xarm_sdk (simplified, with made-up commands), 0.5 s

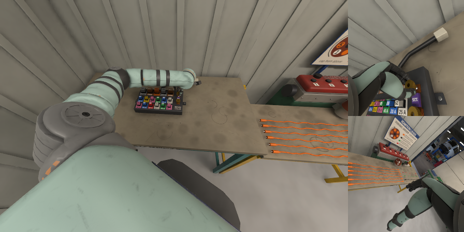R 356 -472 398, 0 0 -100, 91 -42 0, 81, tips 13 -10 103, 18 89 104, 3 90 105. L 510 329 80, 0 0 -100, -49 -87 0, 19, tips 13 -22 104, 18 -54 105, 3 -53 105. Base. Camera 66 41 600, 45 33 -83, 57 -82 -2
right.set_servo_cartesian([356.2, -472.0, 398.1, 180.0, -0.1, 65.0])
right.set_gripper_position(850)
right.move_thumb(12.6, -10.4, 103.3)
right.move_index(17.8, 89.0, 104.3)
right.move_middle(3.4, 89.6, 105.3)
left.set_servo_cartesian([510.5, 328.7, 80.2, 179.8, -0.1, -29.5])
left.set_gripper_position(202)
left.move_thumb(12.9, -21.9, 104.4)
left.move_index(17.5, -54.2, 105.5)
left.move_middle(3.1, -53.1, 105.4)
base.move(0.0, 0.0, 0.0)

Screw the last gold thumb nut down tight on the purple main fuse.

right.set_servo_cartesian([356.2, -472.4, 398.0, 179.9, -0.1, 65.0])
left.set_servo_cartesian([510.6, 328.5, 71.3, 179.8, 0.0, -36.0])
left.set_gripper_position(43)
left.move_thumb(12.9, -33.9, 101.4)
left.move_index(17.6, -47.3, 103.5)
left.move_middle(3.7, -49.2, 104.2)
base.move(-0.1, 0.0, 0.0)
